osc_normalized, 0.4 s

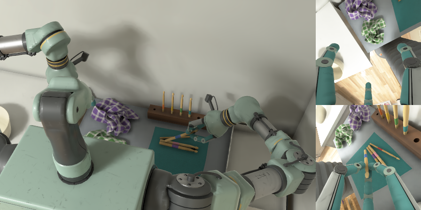R 503 -176 115, -2 68 -73, 22 -71 -67, 5, tips 0 -17 146, 7 4 146, -6 3 146. L 397 218 317, 0 0 -100, 0 -100 0, 142, tips 0 82 147, 71 -41 147, -71 -41 147. Camera -302 -239 1205, 63 15 -76, 24 -97 0

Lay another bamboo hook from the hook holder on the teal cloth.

[-0.047, -0.007, -0.139, 0.180, 0.175, -0.212, 1.00, 0.000, 0.000, 0.000, 0.000, 0.000, 0.000, 0.000, 0.000, 0.000, 0.000, -0.002, 0.000, 0.000, 0.000, 0.000, -1.00, 0.000, 0.000, 0.000, 0.000, 0.000, 0.000, 0.000, 0.000, 0.000]
